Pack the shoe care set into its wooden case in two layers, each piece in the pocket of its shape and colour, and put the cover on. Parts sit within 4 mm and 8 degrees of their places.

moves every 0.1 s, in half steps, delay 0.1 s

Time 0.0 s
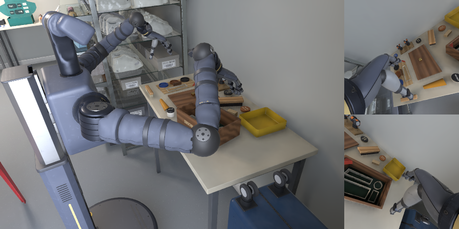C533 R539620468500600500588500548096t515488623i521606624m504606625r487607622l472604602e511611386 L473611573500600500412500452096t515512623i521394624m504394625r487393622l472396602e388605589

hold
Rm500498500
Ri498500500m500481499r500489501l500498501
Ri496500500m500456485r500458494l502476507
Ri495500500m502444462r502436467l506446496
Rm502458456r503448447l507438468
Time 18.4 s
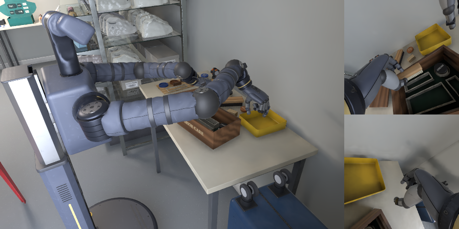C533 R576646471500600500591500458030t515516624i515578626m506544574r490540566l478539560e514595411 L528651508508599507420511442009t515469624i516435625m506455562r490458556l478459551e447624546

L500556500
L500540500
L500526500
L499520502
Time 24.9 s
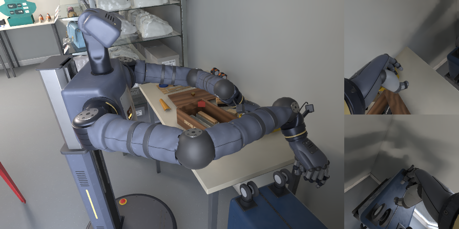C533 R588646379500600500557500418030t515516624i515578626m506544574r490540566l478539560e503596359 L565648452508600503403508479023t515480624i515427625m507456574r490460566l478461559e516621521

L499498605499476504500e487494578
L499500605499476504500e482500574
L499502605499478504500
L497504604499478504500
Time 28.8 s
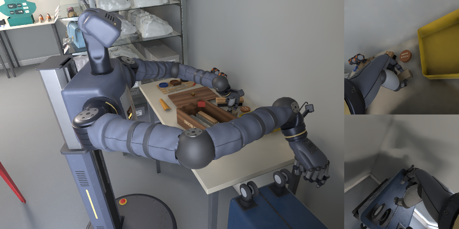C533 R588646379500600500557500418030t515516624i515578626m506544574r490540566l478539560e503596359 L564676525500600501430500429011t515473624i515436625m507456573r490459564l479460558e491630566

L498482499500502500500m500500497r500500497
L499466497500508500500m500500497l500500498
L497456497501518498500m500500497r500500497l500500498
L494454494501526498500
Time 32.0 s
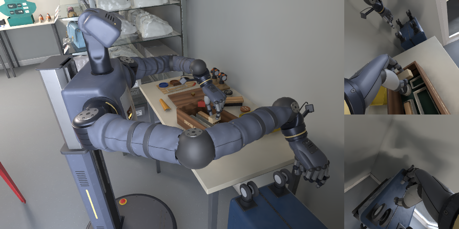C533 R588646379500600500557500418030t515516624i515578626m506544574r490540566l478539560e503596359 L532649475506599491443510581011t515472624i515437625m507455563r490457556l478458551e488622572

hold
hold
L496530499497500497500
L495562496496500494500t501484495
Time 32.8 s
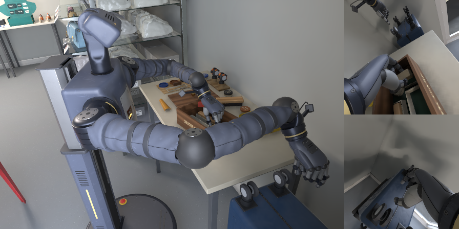C533 R588646379500600500557500418030t515516624i515578626m506544574r490540566l478539560e503596359 L532665474508599489443514581011t515472624i515436625m507455563r490457556l478458551e483630573

L500522500
L500520500
L500520500
L500520500
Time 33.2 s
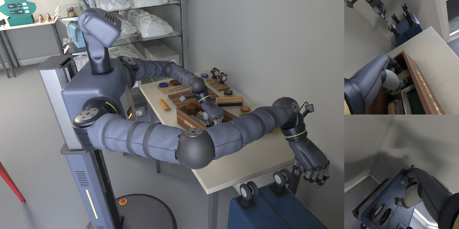C533 R588646379500600500557500418030t515516624i515578626m506544574r490540566l478539560e503596359 L532670474508599489443514581011t515472624i515436625m507455563r490457556l478458551e482632573

L500514500
L498508499
L498504499
hold
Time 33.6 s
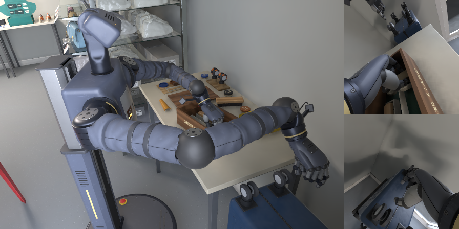C533 R588646379500600500557500418030t515516624i515578626m506544574r490540566l478539560e503596359 L531673474509599489443514581011t515472624i515436625m507455563r490457556l478458551e482633573

hold
Lt502489497i502511497
Lt501496499i501504499
Lt500501500i500499500
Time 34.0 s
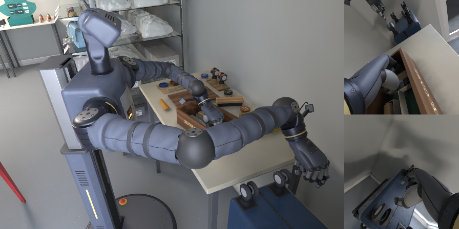C533 R588646379500600500557500418030t515516624i515578626m506544574r490540566l478539560e503596359 L531673474508599489443514581012t515472624i515436625m507455563r490457556l478458551e482633573

Lt500502500i500498500
Lt500503500i500497500
hold
hold
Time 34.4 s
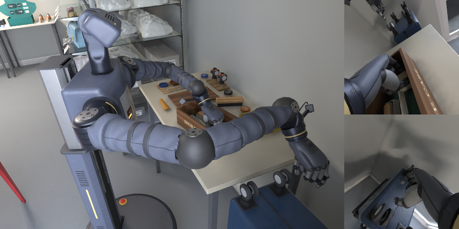C533 R588646379500600500557500418030t515516624i515578626m506544574r490540566l478539560e503596359 L531673474509599489443514581016t515475624i515433625m507455563r490457556l478458551e482633573

hold
Lt500502500
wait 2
L499482504t499502500
L496460505e504476508
L496436507t499500500i500499500m500501503r500501502l500501502e504468512
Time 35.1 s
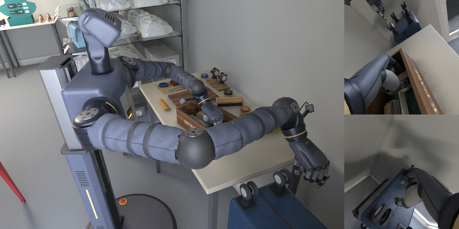C533 R588646379500600500557500418030t515516624i515578626m506544574r490540566l478539560e503596359 L531670475508599489443514581018t515476624i515432625m507455563r490457556l478458551e482631574

L493422508t500499500m500501506r501503504l501502503e504466512
L493426508r500502506l501502506e506466508
L496440507m499500506r500501504l501501503
L497464503m499500502
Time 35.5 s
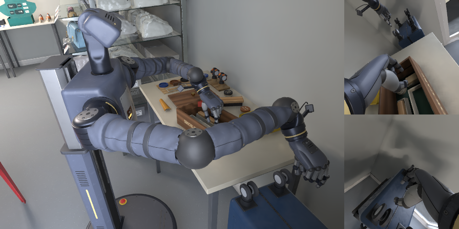C533 R588646379500600500557500418030t515516624i515578626m506544574r490540566l478539560e503596359 L530655477509599489443514581017t514476624i515431626m507456568r490460561l478460555e483624575

Lm500500502r500500502l500500502
L500498500m500500502
Lr500500502
L503498503t501505501i500495500m500500502r500500502l500500502
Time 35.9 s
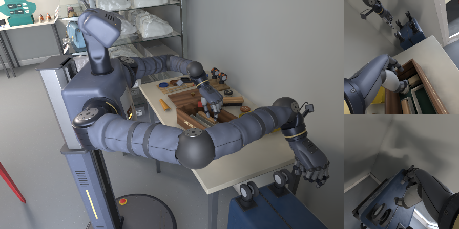C533 R588646379500600500557500418030t515516624i515578626m506544574r490540566l478539560e503596359 L530652477508599489443514581017t515476624i515431626m506456572r490460564l478460558e484623575

L510488520500502500500t501513501i500487500m500500502r500500502
L520480542500506500500t500514500i499486500r500500502
L534488570500514500500i500490500m500500502l501500501
L541500592501522503500m500500501
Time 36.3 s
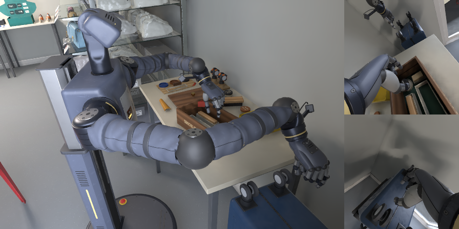C533 R588646379500600500557500418030t515516624i515578626m506544574r490540566l478539560e503596359 L534649486508599489448513584037t515489624i515417626m506456574r490460566l478460559e479620579

L545510599501524503500t500502500
L548514598502524501500
L548518598502524501500
L547518595502524501500
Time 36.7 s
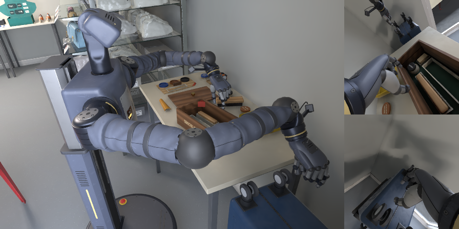C533 R588646379500600500557500418030t515516624i515578626m506544574r490540566l478539560e503596359 L544652508504599489463512592040t515491624i515416626m506456574r490460566l479461560e473620583

L547520595502524501500
L546520597502524501500
L546518597503524499500e528498484
L548518596504524499500
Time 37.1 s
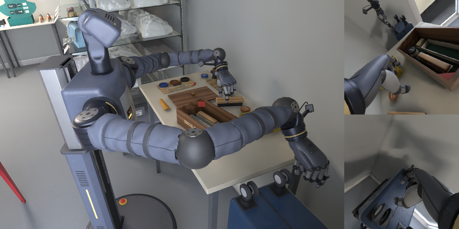C533 R588646379500600500557500418030t515516624i515578626m506544574r490540566l478539560e503596359 L554656529502599489480512597040t515491624i515416626m506456574r490460566l479461560e477621580

L548518598504524499500
L547516593504524499500
L538510578504520501500
L526506555502514501500
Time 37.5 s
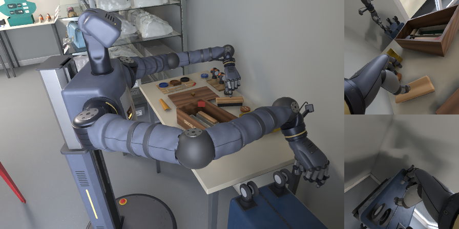C533 R588646379500600500557500418030t515516624i515578626m506544574r490540566l478539560e503596359 L563659549500599490497510599040t515491624i515416626m506456574r490460566l479461560e489620571

L515502532503508499500
L506500515
hold
hold
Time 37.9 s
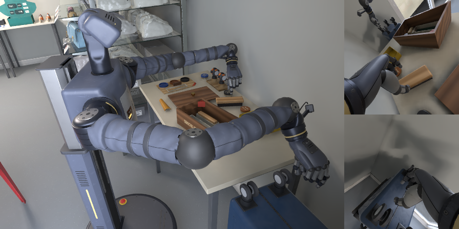C533 R588646379500600500557500418030t515516624i515578626m506544574r490540566l478539560e503596359 L565659553500600490501510600040t515491624i515416626m506456574r490460566l479461560e493618568

hold
L502532501502500501500
L502560501
L502562501502500501500
L501548503
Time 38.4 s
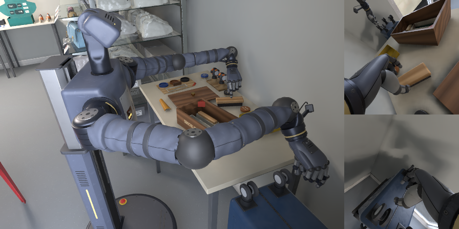C533 R588646379500600500557500418030t515516624i515578626m506544574r490540566l478539560e503596359 L565668553500600491501509600040t515491624i515416626m506456574r490460566l479461560e494622566

L500528500
L498512499
hold
hold
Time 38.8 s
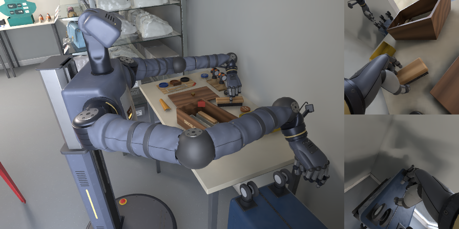C533 R588646379500600500557500418030t515516624i515578626m506544574r490540566l478539560e503596359 L565673554500600492501508600040t515491624i515416626m506456574r490460566l479461560e494624566

hold
Lt500495500i499504500
hold
Lt500495500i500504500
Lt500496500i500505500
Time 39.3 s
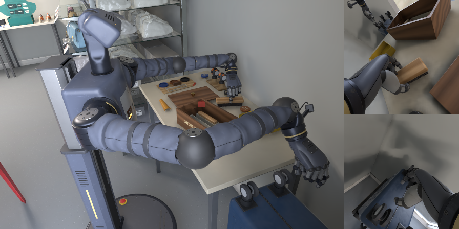C533 R588646379500600500557500418030t515516624i515578626m506544574r490540566l478539560e503596359 L565673554500600492501508600034t515487624i515420626m506456574r490460566l479461560e494624566

Lt500497500i500505500
Lt500497500i500505500
Lt500496500i500499500
Lt501497500i501504499
Lt501491499i501512498m500500498r500500498l500500498
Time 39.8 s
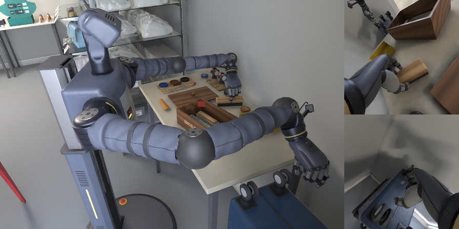C533 R588646379500600500557500418030t515516624i515578626m506544574r490540566l478539560e503596359 L565673554500600492501508600029t515484624i515422626m506456574r490460566l479461560e494624566

Lt501485497i502520496m500500497r500500497
L501490498t501482497i502520496m500500497l501500497
L499474497500502500500t501480496i502520496m500500497r500500497
L494452494498508499500m500500497r500500497l501500498
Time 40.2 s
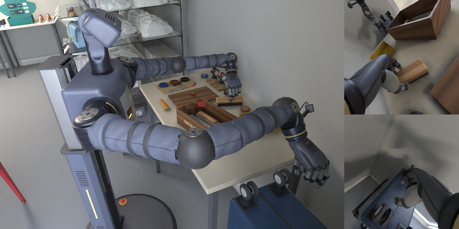C533 R588646379500600500557500418030t515516624i515578626m506544574r490540566l478539560e503596359 L566672553500600492501508600027t515483624i515426625m506456571r490460563l479460557e494623566

L487430487498518499500m500500497l500500498e507468504
L477420475497528501500m500500497r500500497l500500498e505466504
L465422459496532501500e499478510
L454434447495532503500i503519496m500500497r500499497l500499498e484490516
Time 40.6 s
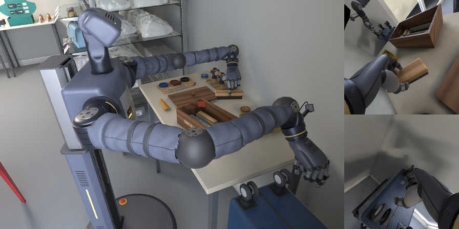C533 R588646379500600500557500418030t515516624i515578626m506544574r490540566l478539560e503596359 L562657549498600490517510598027t515483624i514426625m506456568r490460560l479460555e494617568

L445446438495532503500
L438462431495534503500m500500497r500499498l500499498
L435474428495534503500
L434484426495532503500
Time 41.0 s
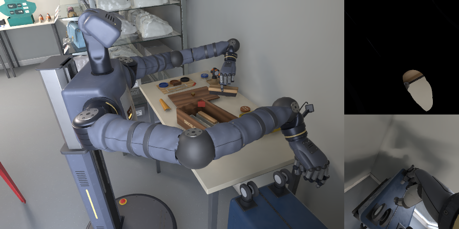C533 R588646379500600500557500418030t515516624i515578626m506544574r490540566l478539560e503596359 L550646535495599488541513590027t515483624i515426625m507456564r490459558l478459553e490618571

L433492423494532504500m500499499r500499499l500499499
L433496423494534504500e498508499
L433500421494534504500
L435504422494532504500r499499499l500500499
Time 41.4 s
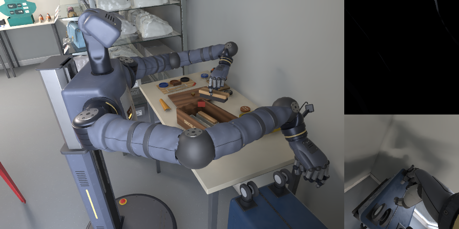C533 R588646379500600500557500418030t515516624i515578626m506544574r490540566l478539560e503596359 L535645519490599487562516577027t515483624i515426625m506455563r490458557l478458552e489620571

L433506421496532505500
L440506432497528503500
L454504447497522503500
L471502465497514503500
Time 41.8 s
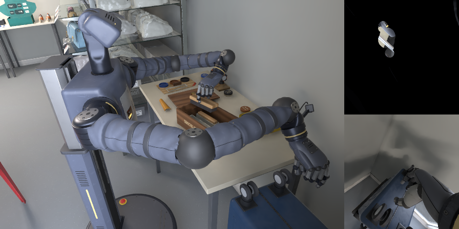C533 R588646379500600500557500418030t515516624i515578626m506544574r490540566l478539560e503596359 L521646503485598488577519561028t515483624i515426625m506455563r490458556l478458551e492624567

L485500482497508501500
L494500494
hold
hold
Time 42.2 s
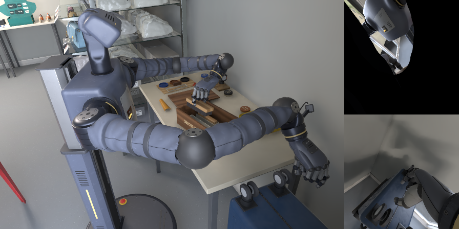C533 R588646379500600500557500418030t515516624i515578626m506544574r490540566l478539560e503596359 L518646500483598488580521556028t515483624i515426625m506455563r490458556l478458551e493624566

hold
Le501484504
Le501462511
Le499448515
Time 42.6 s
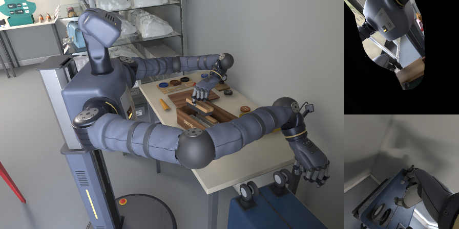C533 R588646379500600500557500418030t515516624i515578626m506544574r490540566l478539560e503595359 L518646499483598488580521556028t515483624i515426625m506455563r490458556l478458551e493621568

L500498500500500500500e501448511
Le499446510
Le500448506
Le501452503
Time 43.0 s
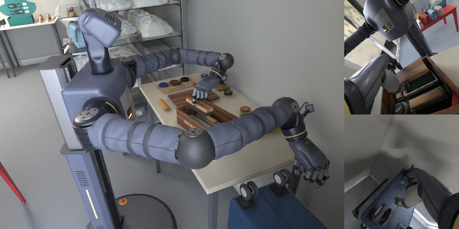C533 R588646379500600500557500418030t515516624i515578626m506544574r490540566l478539560e503596359 L518646499483598488580521556028t515483624i515426625m506455563r490458556l478458551e493609570

Re500500500 Le499450502
Le501450498
Le499450497
Le500450494
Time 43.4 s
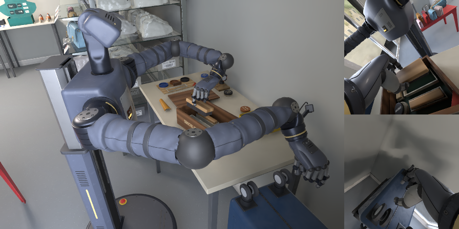C533 R588646379500600500557500418030t515516624i515578626m506544574r490540566l478539560e503596359 L519646500483598488580521556028t515483624i515426625m506455563r490458556l478458551e493598570

Le501448490
Le502448486
Le501448485
Le502450482
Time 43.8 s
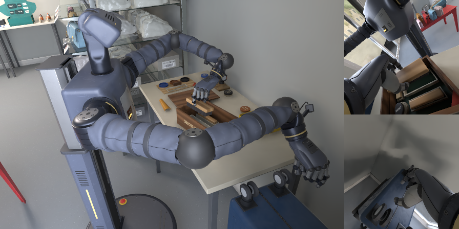C533 R588646379500600500557500418030t515516624i515578626m506544574r490540566l478539560e503596359 L519646500483598488580521556027t515483624i515426625m506455563r490458556l478458551e493587567

Le501448479
Le502450475
Le499464483
hold
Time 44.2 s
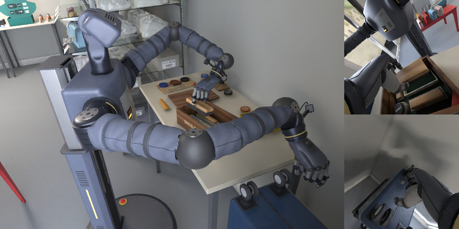C533 R588646379500600500557500418030t515516624i515578626m506544574r490540566l478539560e503596359 L519646499483598488580521556027t515483624i515426625m506455563r490458556l478458551e493577563

hold
L496530499501500503500e509528503
L496560494503500503500e517552506
L496566494e517558506
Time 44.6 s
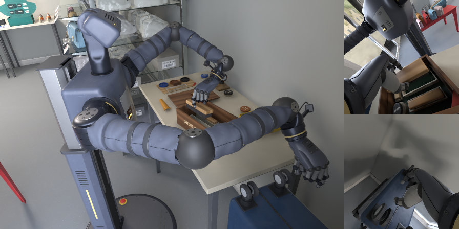C533 R588646379500600500557500418030t515516624i515578626m506544574r490540566l478539560e503596359 L518653499482598489580521556027t515483624i515426625m506455563r490458556l478458551e495582563

L495554496e508548509
L492538497e504536508
L494524498e503526505
L496520499e504520501
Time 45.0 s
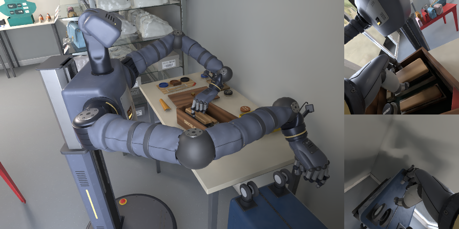C533 R588646379500600500557500418030t515516624i515578626m506544574r490540566l478539560e503596359 L517662498482598489580521557027t515483624i515426625m506455563r490458556l478458551e496591565

L498520499t503480496r500499500e501522504
L499518497e501518503
L498518499e501520503
L496518499e501522503
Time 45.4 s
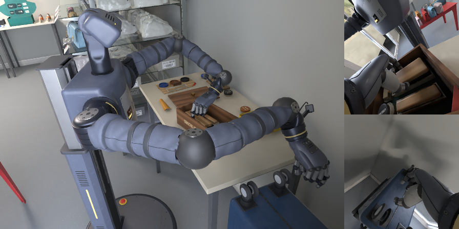C533 R588646379500600500557500418030t515516624i515578626m506544574r490540566l478539560e503596359 L517666498482598489580521556027t516483624i515426625m506455563r490457556l478458551e497595565

L496516499e499518504
L499512497e499518504
L500506500e499516504
L502504501e499510502
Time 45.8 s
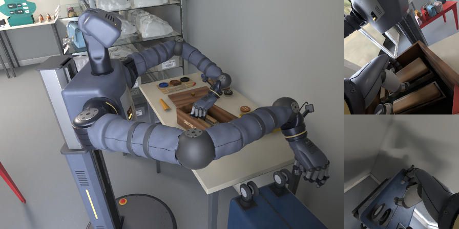C533 R588646379500600500557500418030t515516624i515578626m506544574r490540566l478539560e503596359 L516669498482598489580521557027t516483624i515426625m506455563r490457556l478458551e496599566

L501504503t500480496e500502500
L502502501
hold
hold
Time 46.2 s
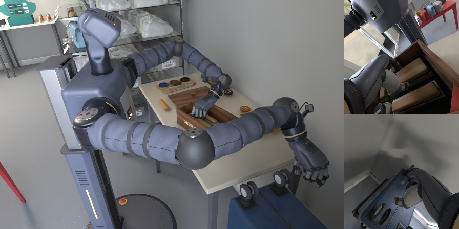C533 R588646379500600500557500418030t515516624i515578626m506544574r490540566l478539560e503596359 L517670498482598489580521557027t516483624i515425625m506455563r490457556l478458551e497599566

hold
L500502500t500490499i501510499
Lt501500500i500501500
Lt500502500i500499500
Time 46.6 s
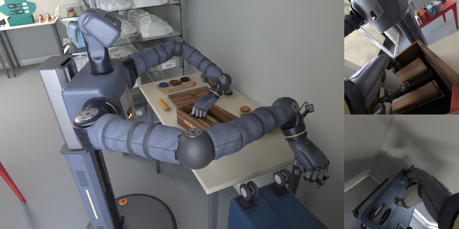C533 R588646379500600500557500418030t515516624i515578626m506544574r490540566l478539560e503596359 L517670498482598489580521557028t516483624i515424626m506455563r490457556l478458551e497599566

Lt500503500i500498500
Lt500504500i500497500
hold
hold
